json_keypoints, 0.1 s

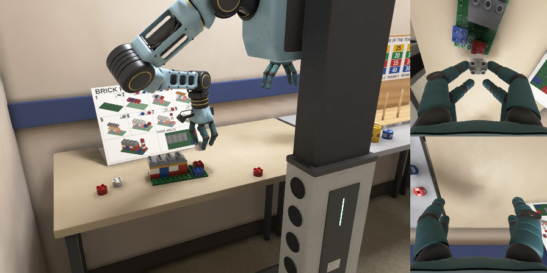R 367 -186 256, 0 0 -100, 0 100 0, 112, tips 19 -66 131, 19 66 131, -19 66 131, -19 -66 131. L 290 185 97, 0 -9 -100, 99 16 -1, 27, tips 18 21 131, 19 -23 131, -19 -15 129, -19 15 129. Base. Camera -667 616 510, 85 -39 -35, -42 -91 -2
{"right": {"points": [366.8, -186.4, 376.5, 366.7, -251.9, 256.3, 366.8, -120.2, 256.7], "thumb": [18.6, -65.8, 131.2], "index": [18.6, 65.7, 131.2], "middle": [-18.6, 65.7, 131.2], "ring": [-18.6, -65.7, 131.2]}, "left": {"points": [289.1, 195.6, 216.3, 312.9, 188.8, 96.5, 266.2, 181.2, 97.0], "thumb": [18.5, 21.0, 131.1], "index": [18.6, -22.5, 131.1], "middle": [-18.6, -15.5, 129.4], "ring": [-18.6, 15.5, 129.3]}, "base": [0.0, 0.0, 0.000]}

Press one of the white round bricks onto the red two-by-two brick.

{"left": {"points": [285.4, 203.3, 190.9, 299.2, 191.5, 71.2, 266.9, 194.4, 71.6], "thumb": [18.4, 16.1, 130.0], "index": [18.6, -15.2, 129.0], "middle": [-18.6, -15.8, 129.7], "ring": [-18.6, 15.8, 129.7]}, "base": [0.0, -0.1, 0.000]}
